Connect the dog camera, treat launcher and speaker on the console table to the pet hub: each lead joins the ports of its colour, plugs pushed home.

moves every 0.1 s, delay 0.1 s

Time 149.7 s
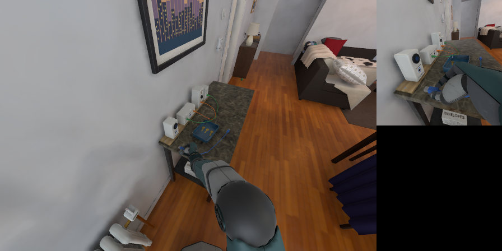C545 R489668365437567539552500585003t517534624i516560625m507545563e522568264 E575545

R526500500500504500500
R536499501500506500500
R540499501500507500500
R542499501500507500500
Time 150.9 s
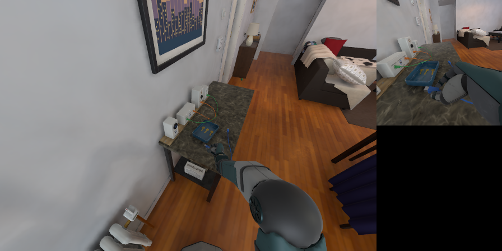C545 R533668368449567554572500569003t517534624i516560625m507545563e540565264 E575545

hold
hold
hold
hold
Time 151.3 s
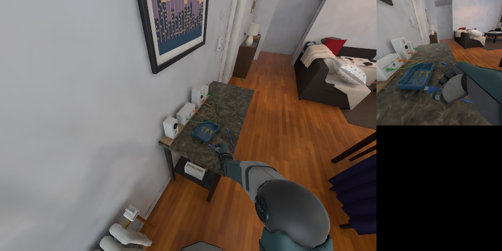C545 R537668368450567555574500568003t517534624i516560625m507545563e541566264 E575545

R501499500500500500500
hold
R500499501
R500500501
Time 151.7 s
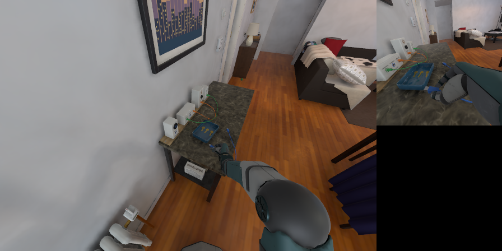C545 R537667368450567555574500567003t517534624i516560625m507545563e541565264 E575545

hold
hold
B500500501
B502500510
B506500525
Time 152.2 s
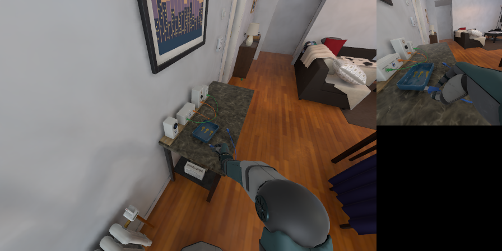C545 R537668368450567555574500567003t517534624i516560625m507545563e541566264 E575545

R499500500 B511500544
R499500500 B514501560
R499500500 B516501570
B517501573
